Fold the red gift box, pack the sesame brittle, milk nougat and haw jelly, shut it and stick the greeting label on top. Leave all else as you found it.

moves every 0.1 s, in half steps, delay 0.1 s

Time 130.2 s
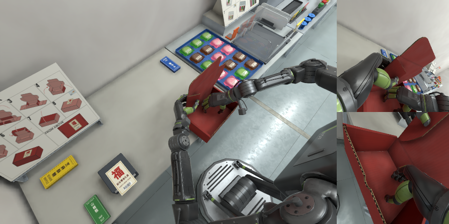C561 R558701362500600500401500512057t515511624i522583625m504583625r488583621l472585609e654643381 L527662356572517567568500426015t515469623i521439624m504438625r487434622l473439609e517659231

Lt501490497i499507498m500504499r500502500l500503500
Ri499499501 Li499507498m500504499
Ri499499500 Lt500491498i499508498m500505499r500502499l500502500
Rm500507502 Lt501491498i500508498m500505499r500502499l500502500
L498500498t501489496i500509497
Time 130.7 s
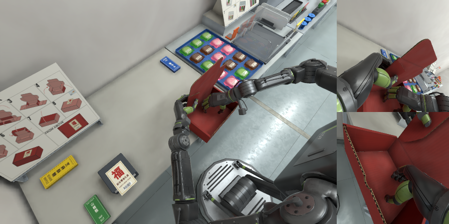C561 R558701362500600500401500512057t515511624i521583626m504583625r488583621l472585609e654643381 L527662356572517567568500426006t515464622i520443624m504442624r487437621l473442609e517659231

Lt501486495i500510497m500506498l500503500
L500500498t501485494i499511496m500507497
Lt501484494i499512496r500501500
Lt501482493i499513495m501508497l500502499
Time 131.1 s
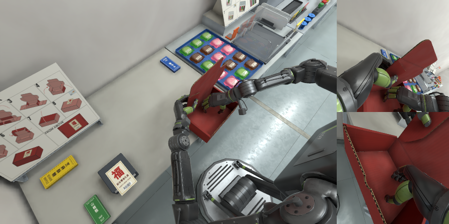C561 R558701362500600500401500512057t515511624i521583625m504583625r488583621l472585609e654643381 L527662356572517567568500427005t515463623i521444625m504443625r487438621l473444610e517659231

R500500500500500500500 Lt502480492
Lt502479492i500514495m501509497r500501500
Lt502477491
Rt499500500i500501500m499503500 Lt502476490i499515494m500509496r500502500l501501500
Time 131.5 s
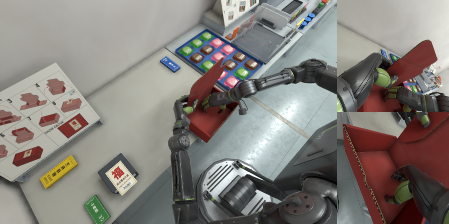C561 R557701362499600501401499512059t516511624i521582625m504586626r488583621l472585609e655643381 L526662356572517567568500427004t515464623i521444625m504444625r487439621l472445609e517659231

Lt502474489i498516493m500510496
R502498498500500500500m499502500
Lt502473488i499517493m501511495r500502500
Rm500501500 Lt502472487i499518492
Rm500499500
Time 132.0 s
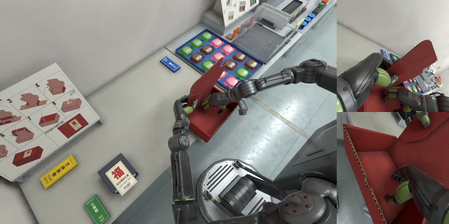C561 R557701362499600501401499512059t515511624i521583625m504587626r488583621l472585609e655644381 L526662356572517567568500427004t515463623i521445625m503444626r487441621l473445609e517659231

R500498500t500497500i500502500m500502500r500503500l500502500 Lt501478491i497514494m501508496r500501500
Rm500501499 Lt499492497i496505498m500502499r501500500
Rr500502500l500502500 Lt499500500i498498500m500498500r500498500l500499500
Rm500499499 Lt499503500i500496500m499497500r500496500l499497500
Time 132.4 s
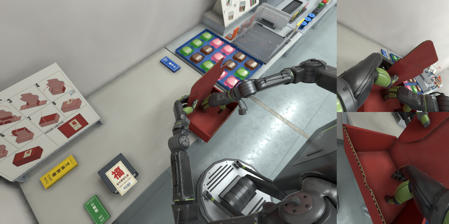C561 R557701362499600501401499512062t515509624i521584625m504588626r488586621l472587609e655644381 L526663356572517567568500427005t516464623i524445625m504444626r488443621l473445609e517659231

Rm500498500 Lt500504500i500495500m500495500r499494500l501497500
Lt499517500i500483500m500485500r500483501l499481500
Lt499529500i498472499m500474499r500477501l499474500
Lt499529498i497477499m500479499r500483501l499482501
